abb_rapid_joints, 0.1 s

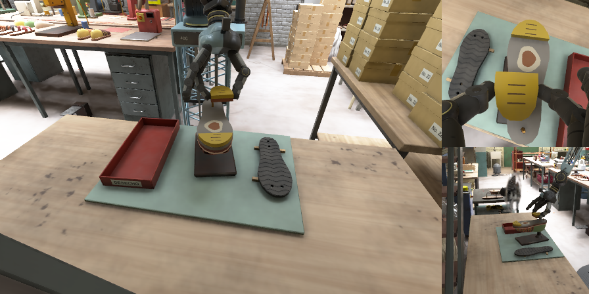R joints -12 26 4 122 -132 7 -138, 739 170 208, 59 10 -80, 22 -98 3, 54, tips 0 -39 175, 30 95 177, 0 38 178, -30 96 176. Torso joints 574. Camera 1298 213 458, -78 -6 -62, -9 100 1
MoveAbsJ [-11.8,25.5,4.2,122.3,-131.7,6.6,-137.8], vmax, fine, tool0;
g_MoveTo 53.6;
Set_thumb [0.0,-38.5,175.4];
Set_index [30.3,94.6,176.5];
Set_middle [0.0,38.3,177.8];
Set_ring [-30.3,96.0,176.0];
Set_torso [574.4];

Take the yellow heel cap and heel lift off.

MoveAbsJ [-17.6,29.3,-1.6,114.7,-130.1,1.1,-140.7], vmax, fine, tool0;
g_MoveTo 38.2;
Set_thumb [0.0,-24.5,172.4];
Set_index [30.3,94.4,176.6];
Set_middle [0.0,16.2,172.7];
Set_ring [-30.3,95.0,176.5];
